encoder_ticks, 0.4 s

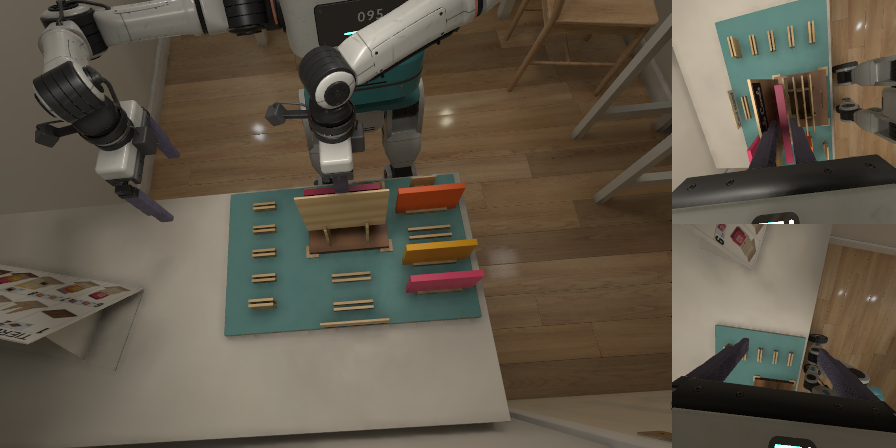R joints 132 78 -107 104 -75 111 -60, 373 -429 263, 0 0 -100, -100 6 0, 128. L joints 129 -8 -111 76 -52 76 -20, 432 -97 246, 13 -1 -99, -99 6 -13, 23. Torso joints 376. Base. Camera 761 -97 888, -38 -3 -93, 12 99 -8
3544,2933,827,3226,1189,3307,1370,128,3520,1959,781,2913,1458,2912,1816,23,376,0,0,2048

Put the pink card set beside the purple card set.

3545,2933,827,3227,1190,3308,1370,128,3539,1964,802,2891,1471,2949,1804,28,376,0,0,2048
